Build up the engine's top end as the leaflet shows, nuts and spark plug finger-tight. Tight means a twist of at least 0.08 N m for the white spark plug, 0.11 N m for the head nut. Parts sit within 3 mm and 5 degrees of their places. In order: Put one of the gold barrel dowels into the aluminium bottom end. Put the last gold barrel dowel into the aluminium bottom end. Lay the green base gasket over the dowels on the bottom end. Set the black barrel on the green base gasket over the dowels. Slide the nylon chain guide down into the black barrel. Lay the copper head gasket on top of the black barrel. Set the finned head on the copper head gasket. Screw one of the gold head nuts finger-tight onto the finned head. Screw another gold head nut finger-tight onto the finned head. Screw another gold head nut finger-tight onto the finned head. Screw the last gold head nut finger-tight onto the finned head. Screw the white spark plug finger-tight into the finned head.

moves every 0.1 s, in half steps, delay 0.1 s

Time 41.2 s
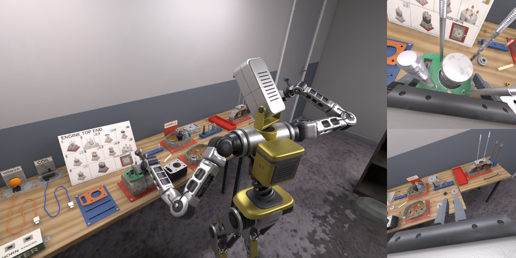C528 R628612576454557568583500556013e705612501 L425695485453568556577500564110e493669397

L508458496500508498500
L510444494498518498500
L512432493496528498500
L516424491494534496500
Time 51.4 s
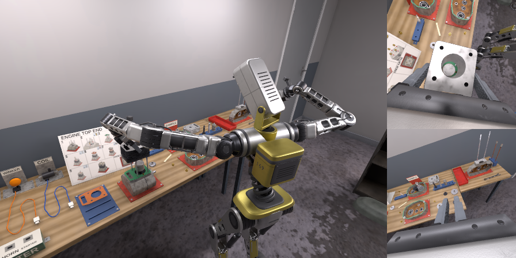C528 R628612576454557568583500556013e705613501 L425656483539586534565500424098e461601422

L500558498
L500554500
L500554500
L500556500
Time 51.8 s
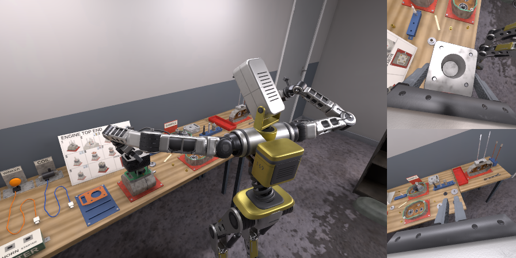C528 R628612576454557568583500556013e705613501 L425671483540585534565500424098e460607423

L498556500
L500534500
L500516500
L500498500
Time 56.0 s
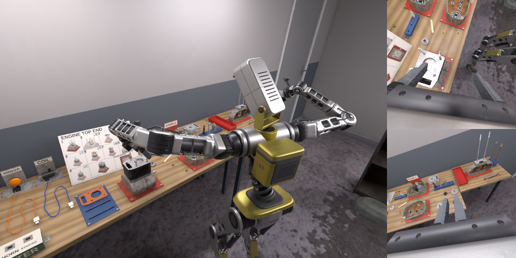C528 R628612576454557568583500556013e705612501 L438653469536585538573500431110e472594401

B520499472
R500502504 B533499454
L500502508 B542498442
R502502502 B547498435
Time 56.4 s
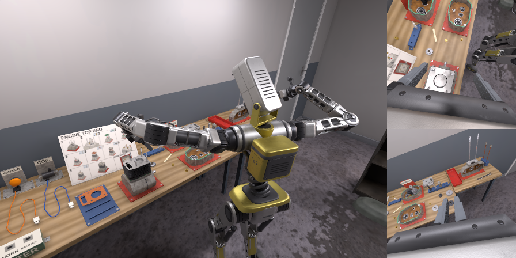C528 R637612581461557572588500547013e707612499 L438653492539585534565501424110e467594417

L500500502 B547497434
B543497439
B535498450
B525499465
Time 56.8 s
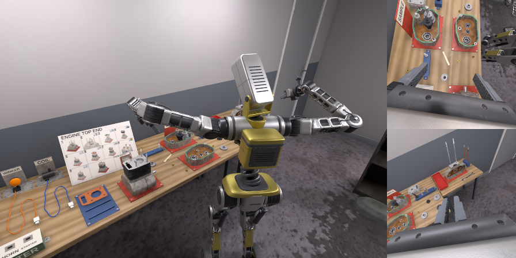C528 R656612588475557578595500530013e708612493 L443653539545585526550500413110e457594460

R498498498 B512500482
R498498498 L498498494
R498498496
hold
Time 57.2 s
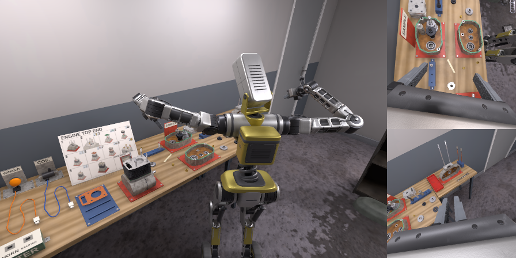C528 R661612589479557579597500525013e709612492 L446653550546585524546500411110e456594475

hold
hold
hold
L506522496500490498460
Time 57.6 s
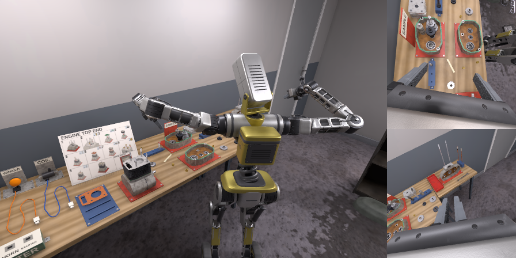C528 R661612588479557579597500525013e709612492 L446653549546585524546500411110e456594474

L510544494502480496460
L514560493504472496460
L514566491504468496464
L514570491504466496500
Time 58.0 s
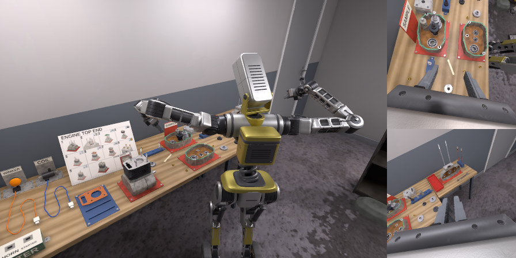C528 R661612589479557579597500525013e709612492 L448663548544584533559501419048e457593471

L512570493504466496500
L512570493504466496500
L510570492504466496500
L510574492504466498500
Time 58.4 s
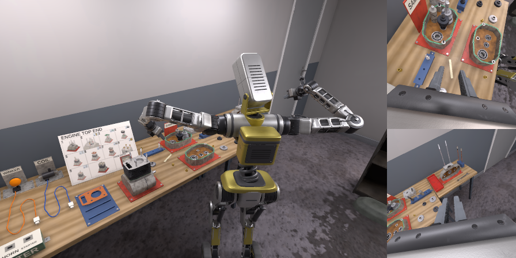C528 R661612589479557579597500525013e709612492 L451678546536581546578500437035e458594467

L510578492504468498500
L512584493504472498500
L512588493504476498500
L510580492502486500500
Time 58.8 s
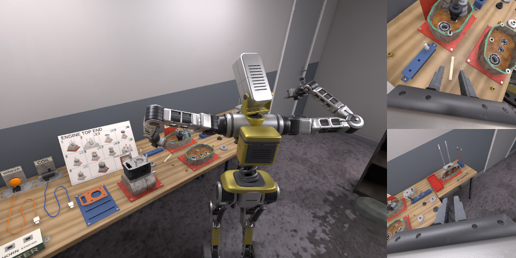C528 R661612589479557579597500525013e709612492 L454695545527579555590500456035e456599467

L508562492
L504534494
hold
hold
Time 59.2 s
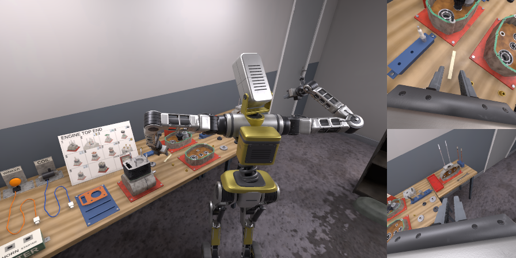C528 R661612589479557579597500525013e709612492 L455706544524579557592501460035e454607468

hold
hold
L502520500500500498491
L504540500
L504548502
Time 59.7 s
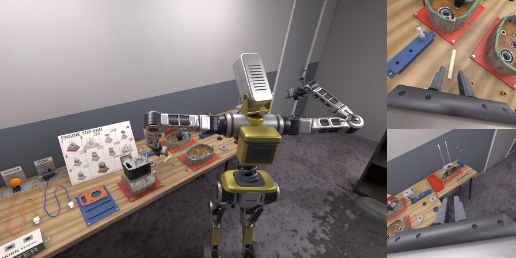C528 R661612589479557579597500525013e709612492 L455709543525579557591500460026e453608469

L504546500498498500500
L502544500
L500540500500500500500
L498524500
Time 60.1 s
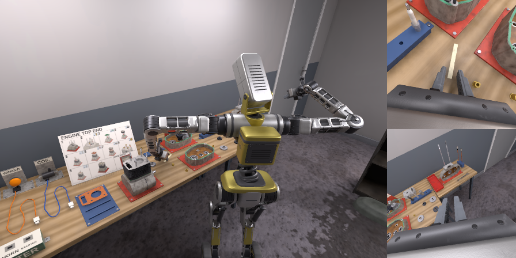C528 R661612589479557579597500525013e709612492 L456719544525579556592500460026e452615472

L500508500
hold
hold
L500502500500500500474
hold
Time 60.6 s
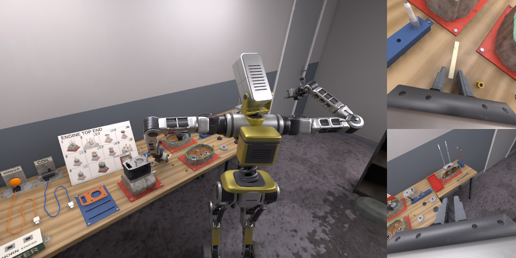C528 R661612589479557579597500525013e709612492 L456721544525579557592500460027e451617473

L500502500
hold
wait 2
L502488500
L502470502498504500500
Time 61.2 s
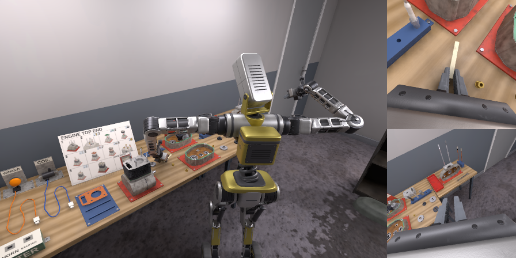C528 R661612589479557579597500525013e709612492 L456720544524579557592500460011e451617473

L510452506494522502500
L519442513488542505500e502460510
L527438519484556511500
L529438525481564515500
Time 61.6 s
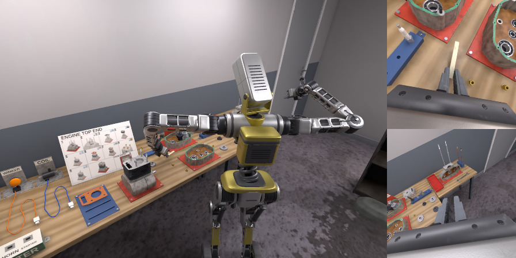C528 R661612589479557579597500525013e709612492 L459710545533583546581500442011e452611474

L533442529483568517500
L531446531485568519500
L529448531489566522500
L527450533491566524500
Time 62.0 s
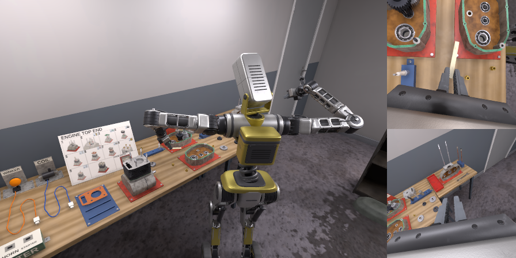C528 R661612589479557579597500525013e709612492 L466698551536592517544500410011e451609479

L525454533495568524500
L525456535497568524500
L526458537501568524500
L526458539503566524500
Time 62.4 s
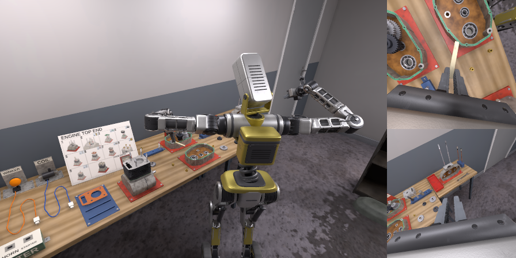C528 R661612589479557579597500525013e709612492 L471688559523597499495501400011e449618487

L526460539505566524500
L526462543509568524500
L528462545513568523500e508524552
L532464547513566519500
